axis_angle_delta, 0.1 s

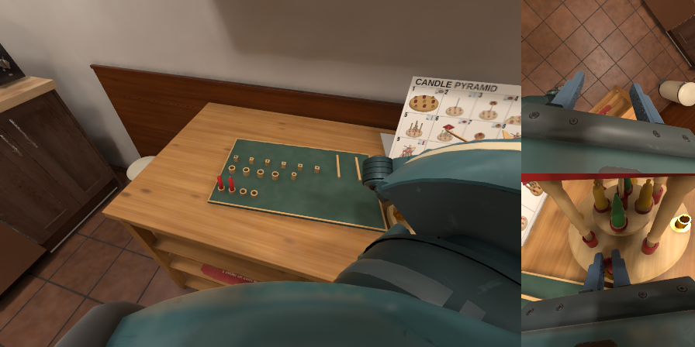R 145 -570 91, -32 -67 -66, -90 44 0, 13. L 485 273 343, 12 40 -91, 96 -27 0, 70. Base. Head -34 46. Camera 96 -46 551, 57 -39 -72, -56 -83 0

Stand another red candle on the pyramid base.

right position: 0.0 0.0 -0.6; rotation: 0.90 -0.44 0.04 0.1; gripper: 1.0
left position: 0.0 0.0 0.0
base: 0.0 0.0 0.0
